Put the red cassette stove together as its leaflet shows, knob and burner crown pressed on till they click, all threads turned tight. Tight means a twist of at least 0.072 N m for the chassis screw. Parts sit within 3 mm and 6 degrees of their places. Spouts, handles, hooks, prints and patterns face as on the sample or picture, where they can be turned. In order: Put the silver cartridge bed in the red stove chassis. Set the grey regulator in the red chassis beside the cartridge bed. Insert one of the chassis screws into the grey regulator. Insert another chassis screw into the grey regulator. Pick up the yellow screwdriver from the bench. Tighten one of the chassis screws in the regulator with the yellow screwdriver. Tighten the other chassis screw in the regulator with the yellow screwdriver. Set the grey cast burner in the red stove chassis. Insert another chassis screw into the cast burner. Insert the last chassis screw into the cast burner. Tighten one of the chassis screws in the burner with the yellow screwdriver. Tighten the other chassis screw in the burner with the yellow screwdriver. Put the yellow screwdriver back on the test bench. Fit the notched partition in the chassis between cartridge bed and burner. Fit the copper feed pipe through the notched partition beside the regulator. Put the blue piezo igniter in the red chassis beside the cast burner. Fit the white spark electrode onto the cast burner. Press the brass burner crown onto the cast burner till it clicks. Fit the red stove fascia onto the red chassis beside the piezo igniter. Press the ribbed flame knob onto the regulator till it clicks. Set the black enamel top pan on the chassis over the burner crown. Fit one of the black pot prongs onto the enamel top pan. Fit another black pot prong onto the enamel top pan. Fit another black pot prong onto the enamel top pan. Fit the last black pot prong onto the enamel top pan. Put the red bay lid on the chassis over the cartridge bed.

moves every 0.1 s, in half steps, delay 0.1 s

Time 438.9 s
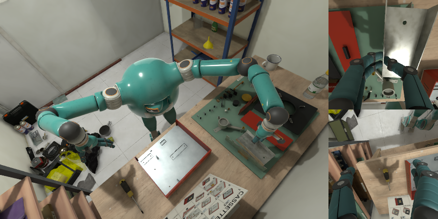C556 R394688320500600500586500550126t500425646i512574647m488574647e336658356 L585711333500600500417500444000t500506644i512494646m488494646e583659408

L396492490500496500500
L398492489e484482478
L397494487501498502500e480482471
L396494485501496502500e476484466
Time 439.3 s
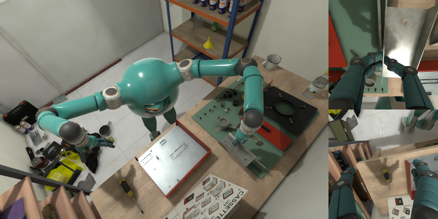C556 R394688320500600500586500550126t500425646i512574647m488574647e336657356 L562709331501600500418500442000t500506644i512494646m488494646e580655403

L398498483
L399496480499496503500
L399496480
L398498478500496500500
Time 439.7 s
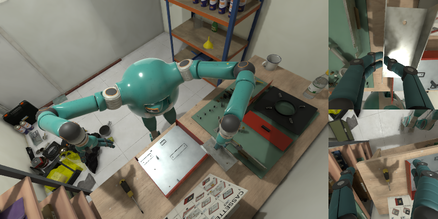C556 R394688320500600500586500550126t500425646i512574647m488574647e336658356 L539709327500600500420500440000t500506644i512494646m488494646e573653394

L400500476
L401500473500496500500e447490446
L400500471e440490446
L402502471499498503500e436494445
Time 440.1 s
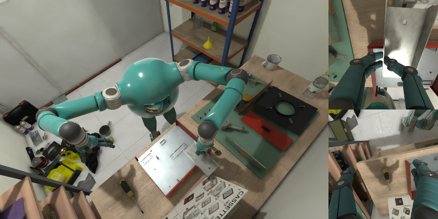C556 R394688320500600500586500550126t500425646i512574647m488574647e336658356 L520709322501600500422501438000t500506644i512494646m488494646e565652384

L402504469499496503500e433496450
L403504466
L402504465498498501500
L404506462498496501500
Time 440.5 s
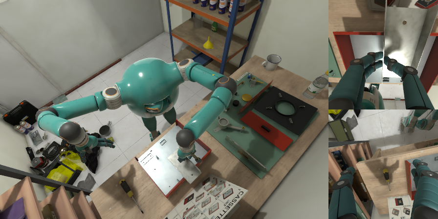C556 R394688320500600500586500550126t500425646i512574647m488574647e336658356 L498710315500600500423500436000t500506644i512494646m488494646e549651372

L405506461
L410508464500498500500
L422510467498498501500
L444510476498498501500
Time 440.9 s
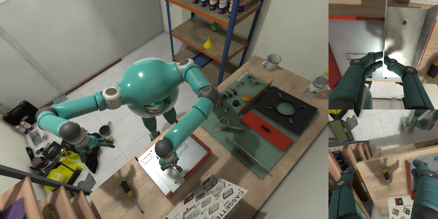C556 R394688320500600500586500550126t500425646i512574647m488574647e336658356 L476713306500600501425500434000t500506644i512494646m488494646e525655362

L468508485
L487504494
hold
hold
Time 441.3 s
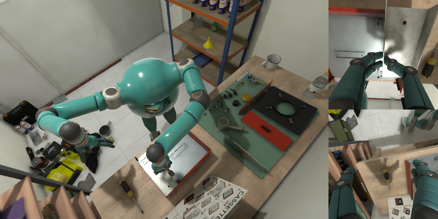C556 R394688320500600500586500550126t500425646i512574647m488574647e336658356 L471714304500600500425500434000t500506644i512494646m488494646e520657360

hold
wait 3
L504504499499498498500
L508514499499498496500
L506528500
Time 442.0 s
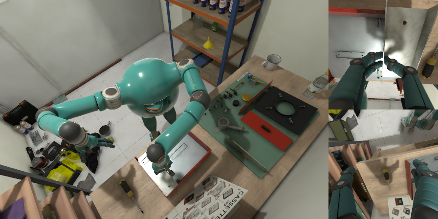C556 R394688320500600500586500550126t500425646i512574647m488574647e336658356 L472715304501600500425501433000t500506644i512494646m488494646e521657360

L504540501499500498500
L503548501
L500552500
L500546500
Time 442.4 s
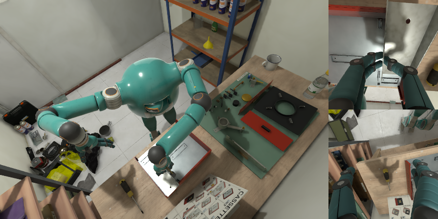C556 R394688320500600500586500550126t500425646i512574647m488574647e336658356 L473722304502600499426501433000t500506644i512494645m488494646e522660360

L500534500
L502518499t500467476m500530481
hold
Lt500466474
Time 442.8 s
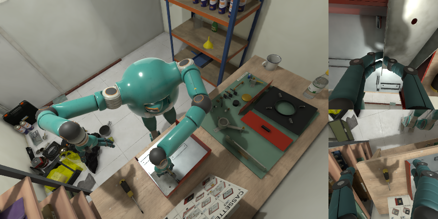C556 R394688320500600500586500550126t500425646i512574647m488574647e336658356 L473727304502600499425501433000t500506644i512494645m488493646e522663359

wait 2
L500510500
L498500501500500500500
L494490506
L489482512
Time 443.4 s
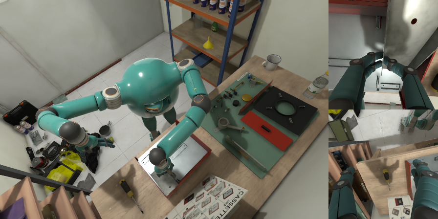C556 R394688320500600500586500550126t500425646i512574647m488574647e336658356 L473727304503600498426501433000t500506644i512494645m488493646e522662359

L485482518503498503500
L482490521509498508500
L484496516514500512500
L494500506517500513500m500529482
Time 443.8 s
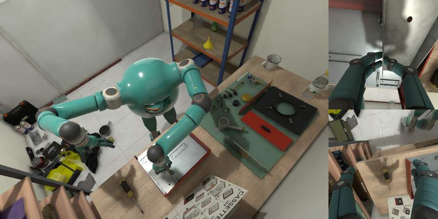C556 R394688320500600500586500550126t500425646i512574647m488574647e336658356 L470724308500600503426502433000t500506644i512493646m488494646e522662359

L500504500518498515500
L502506499517498513500
L501506497517500513500
L503506495517500513500
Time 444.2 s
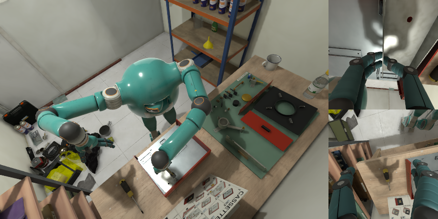C556 R394688320500600500586500550126t500425646i512574647m488574647e336658356 L469725308490598516427503432000t500506644i512493646m488494646e521667358

L504508494517498513500
L504510494517498513500
L504512494514498510500
L503510495508498506500
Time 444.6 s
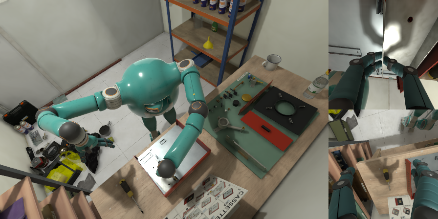C556 R394688320500600500586500550126t500425646i512574647m488574647e336658356 L470727307479594528427505432000t500506644i512493646m488494646e516674357

hold
L501500497t500467475i500530481
L502498499500500500500
hold
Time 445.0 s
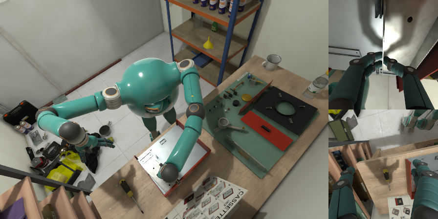C556 R394688320500600500586500550126t500425646i512574647m488574647e336658356 L470728307478592531427505432000t500506644i512493646m488494646e515675356

hold
L499500498497502499500
L500502500497504499500
L499504503495506497500
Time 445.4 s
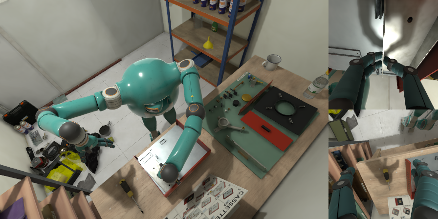C556 R394688320500600500586500550126t500425646i512574647m488574647e336658356 L470729307479593531426505433000t500506644i512493646m488494646e515675356

L497504503492508496500
L497502503492508496500
L498502501495506497500
hold
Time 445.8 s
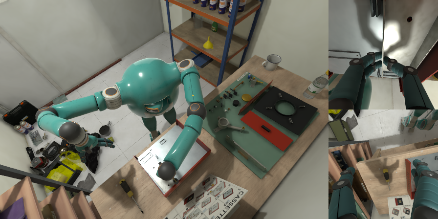C556 R394688320500600500586500550126t500425646i512574647m488574647e336658356 L470729307483595527423504437000t500506644i512493646m488494646e516673357

hold
Lm500528483
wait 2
L498500501
L499502503
L499502503498500501500
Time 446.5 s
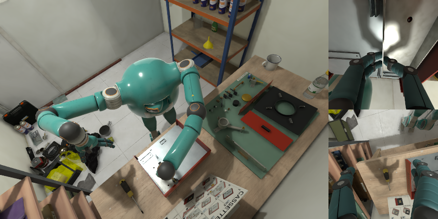C556 R394688320500600500586500550126t500425646i512574647m488574647e336658356 L469730308483595527423504437000t500506644i512493646m488494646e516674357

hold
Li500531480
hold
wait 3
L500502500498502501500
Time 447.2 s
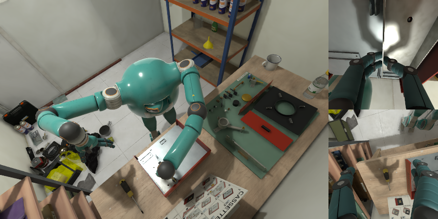C556 R394688320500600500586500550126t500425646i512574647m488574647e336658356 L469730308483595527423504437000t500506644i512493646m488494646e517673357

L500506500
L500510500
L500512500
L500512500
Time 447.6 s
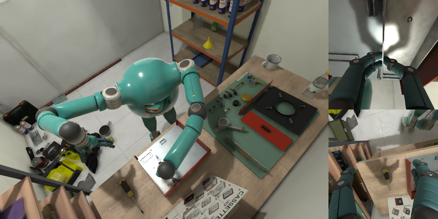C556 R394688320500600500586500550126t500425646i512574647m488574647e336658356 L469732308483595526422503437000t500506644i512493646m488494646e518674357

L500510500
hold
hold
hold
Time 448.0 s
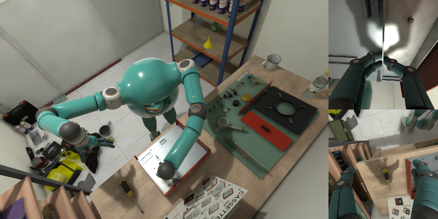C556 R394688320500600500586500550126t500425646i512574647m488574647e336658356 L469734308483595526422503437000t500507644i512493646m488493647e518675356

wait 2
L500500500t500481489i500517491m500515493
Lt500499500i500501500m500501500
Lt500501500i500499500m500499500
Lt500502500i500497500m500497500
Lt500503499i500497499m500497499
Lt500506500i500495500m500494500
Lt500507500i500495500m500494500
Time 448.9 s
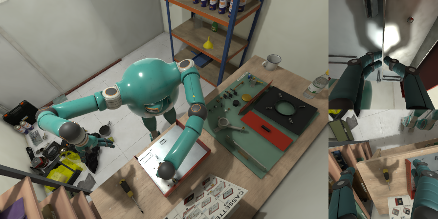C556 R394688320500600500586500550126t500425646i512574647m488574647e336658356 L469734308483595526422503437005t500511644i512489646m488489646e518675356

Lt500505501
Lm500498500
hold
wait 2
L500494500
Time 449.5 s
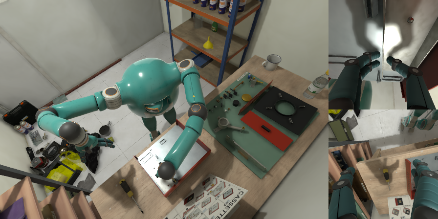C556 R394688320500600500586500550126t500425646i512574647m488574647e336658356 L469734308483595526422503437013t500516645i512485646m488485646e518675356

L500482500
L500456500
L500426500
L499414498
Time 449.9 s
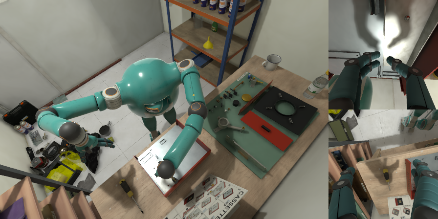C556 R394688320500600500586500550126t500425646i512574647m488574647e336658356 L469724308483595526422503437013t500516645i512485646m488485646e517670357

L500420500
L498446501
L500476500
hold
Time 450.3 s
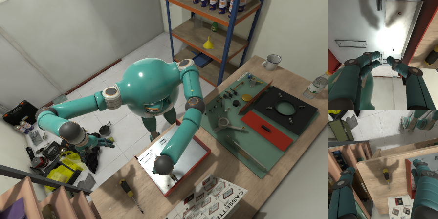C556 R394688320500600500586500550126t500425646i512574647m488574647e336658356 L469712308483595526422503437013t500516645i512485646m488485646e514665358

hold
hold
B499498501
B495493504
R498500501 B490485508
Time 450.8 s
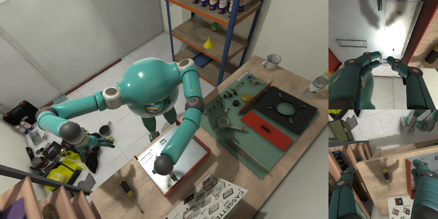C556 R394688320500600500586500550126t500425646i512574647m488574647e336658356 L469712308483595526422503437013t500516645i512485646m488485646e514665358

B486477511
B483472513
B481469515
B481469515
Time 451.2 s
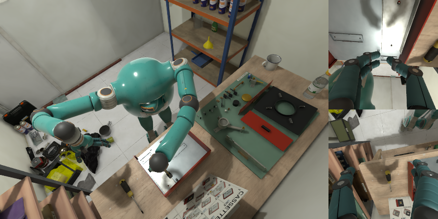C556 R386688320500600500584500554126t500425646i512574647m488574647e325658354 L461712311482595525424503435013t500516645i512485646m488485646e503665364

B483471514
B485475512
B489482509
B494490505
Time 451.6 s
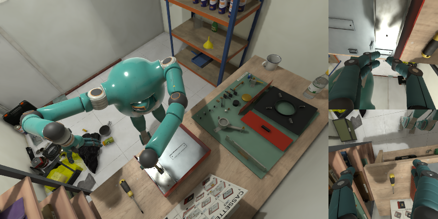C556 R376688320500600500582500557126t500425646i512574647m488574647e315658352 L452712314481595525427503432013t500516645i512485646m488485646e493665368

hold
hold
hold
hold
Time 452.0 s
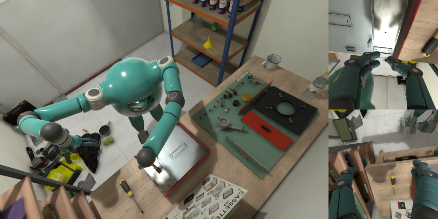C556 R376688320500600500582500557126t500425646i512574647m488574647e315658351 L452712314481595524428503431013t500516645i512485646m488485646e492665368

hold
L509500508t500507500i500492500m500493500
L525500517t500514500i500486500m500486500
L545498534499498498500
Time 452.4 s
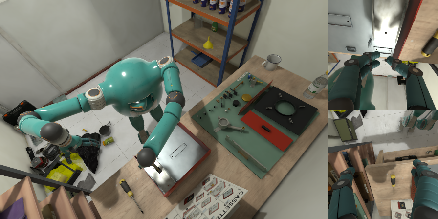C556 R375688320500600500582500557126t500425646i512574647m488574647e315658351 L453712315481595524428503431020t500519645i512482646m488482646e497664369

L562496549499498496500
L577496561499498496500
L584498565499498496500
L587498566499498496500
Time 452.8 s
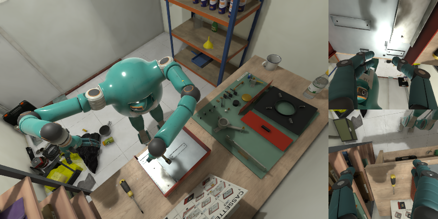C556 R375688320500600500582500557126t500425646i512574647m488574647e315658351 L467711327483596523429504430041t500530645i512472646m488472647e520661378

L586498569499498496500
L583498568499498496500
L585498567501498496500e574488573
L585498567501498496500e565486576
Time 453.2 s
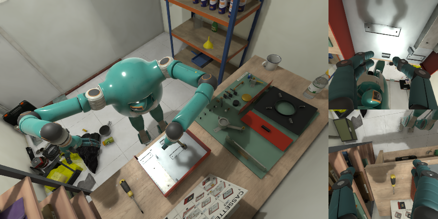C556 R375688320500600500582500557126t500425646i512574647m488574647e315658351 L486711341485597520430504428041t500530645i512472646m488471647e539659393

L585498567500498494500
L585500567
L584500565499498496500
L584500565498498494500
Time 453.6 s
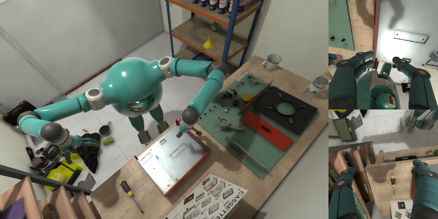C556 R375688320500600500582500557126t500425646i512574647m488574647e315658351 L505711356488597519432506427041t500530645i512472646m488471647e551658412

L585500567
L585502567499498496500
L585502567498498494500e523500591
L587502566500498494500e517500591
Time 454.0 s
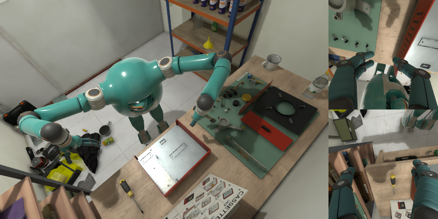C556 R375688320500600500582500557126t500425646i512574647m488574647e315658351 L524711371491598517433507426041t500530645i512472646m488471647e558659432

L585502567501498496500e511500591
L585504567499498496500
L584502565498498494500
L584504565498498494500
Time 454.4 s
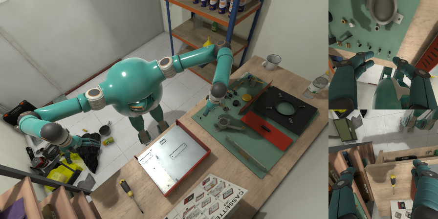C556 R375688320500600500582500557126t500425646i512574647m488574647e315658351 L543712386494599516435508425041t500530645i512472646m488471647e560660452

L584504565499498496500
L585506567501498496500
L584506565500498494500
L584504565498498494500
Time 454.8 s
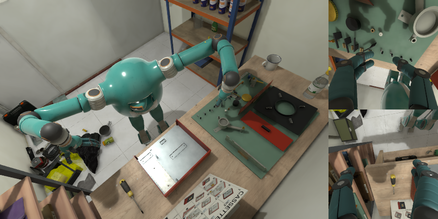C556 R375688320500600500582500557126t500425646i512574647m488574647e315658351 L560713399497599515436510424041t500530645i512472646m488471647e558661464

L584504565498498494500
L587506566498496494500
L587508566
L584508565498498494500e489506531
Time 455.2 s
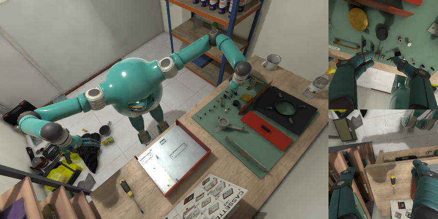C556 R375688320500600500582500557126t500425646i512574647m488574647e315658351 L581714415500599514438511422041t500530645i512472646m488471647e554661478

L584508565498498494500
L584508565498498494500
L585510567500498494500
L585508567500498494500
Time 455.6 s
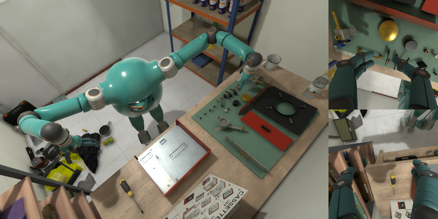C556 R375688320500600500582500557126t500425646i512574647m488574647e315657351 L600716430503599512440512421041t500530645i512472646m488471647e552661482

L584508565498498494500
L579510561498498494500
L570512553500498494500
L550512538
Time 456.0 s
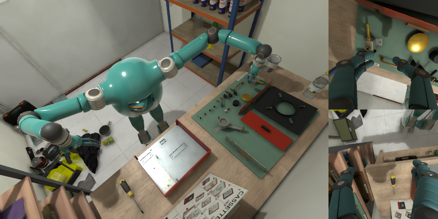C556 R375688320500600500582500557126t500425646i512574647m488574647e315657351 L618718444507599511442513420041t500530645i512472646m488471647e553661480

L528510522
L514506510499500498500
hold
hold
